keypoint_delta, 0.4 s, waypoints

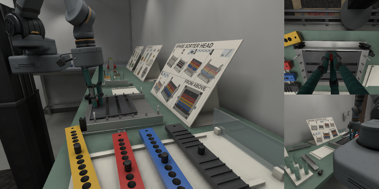R -176 193 535, 6 100 -1, -83 6 56, 15. Base. Camera 248, -1 30 96, 100 2 0

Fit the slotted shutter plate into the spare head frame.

R500501498483501511508498494 B500500500
